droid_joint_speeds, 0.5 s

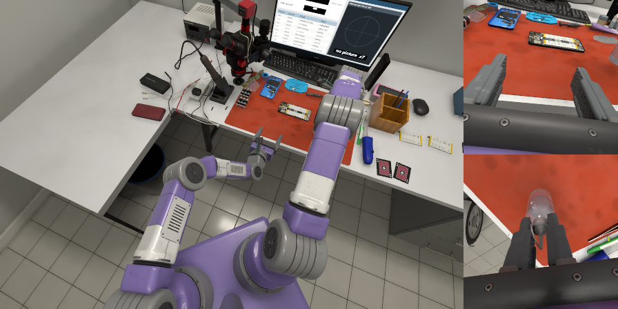R joints 32 50 -29 56 10 60 105, 430 -611 136, 3 -4 -100, 38 -92 5, 18. L joints -25 100 27 73 -11 -52 138, 472 -383 75, 66 -73 -17, -74 -67 0, 80. Torso joints 216. Camera 30 -25 885, 45 -18 -88, -37 -93 0

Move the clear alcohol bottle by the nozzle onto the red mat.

[-0.50, -0.05, -0.17, 0.39, 0.04, -0.13, 0.79, 1.00, 0.00, 0.00, 0.00, 0.00, 0.00, 0.00, 0.00, 0.15, 0.000]
